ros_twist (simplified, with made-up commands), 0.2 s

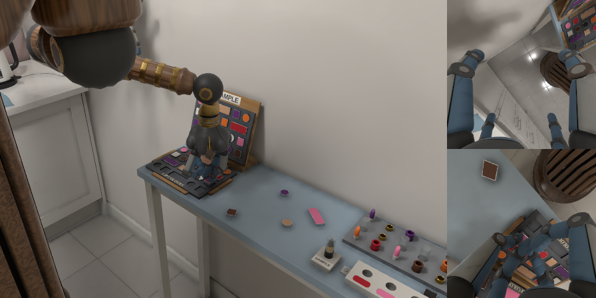R 476 -217 39, 0 0 -100, 25 97 0, 7, tips 0 -9 179, 34 0 132, -1 18 178, 17 0 149. L 642 258 329, 0 0 -100, 0 -100 0, 195, tips 0 110 179, 110 0 179, 0 -110 179, -110 0 179. Base. Camera -353 -693 709, 76 39 -52, 46 -89 0

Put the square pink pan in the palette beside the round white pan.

right_twist: {linear: {x: -0.003, y: -0.001, z: -0.024}, angular: {x: 0.00, y: 0.00, z: 0.00}}
right_gripper: {position: 0.000}
right_thumb: {thumb_x: 0.000, thumb_y: 0.000, thumb_z: 0.000}
right_index: {index_x: 0.000, index_y: 0.000, index_z: 0.000}
right_middle: {middle_x: 0.000, middle_y: 0.000, middle_z: 0.000}
right_ring: {ring_x: 0.000, ring_y: 0.000, ring_z: 0.000}
left_twist: {linear: {x: 0.000, y: 0.000, z: 0.000}, angular: {x: 0.00, y: 0.00, z: 0.00}}
left_gripper: {position: 0.195}
left_thumb: {thumb_x: 0.000, thumb_y: 0.000, thumb_z: 0.000}
left_index: {index_x: 0.000, index_y: 0.000, index_z: 0.000}
left_middle: {middle_x: 0.000, middle_y: 0.000, middle_z: 0.000}
left_ring: {ring_x: 0.000, ring_y: 0.000, ring_z: 0.000}
cmd_vel: {linear: {x: 0.000, y: 0.000}, angular: {z: 0.00}}
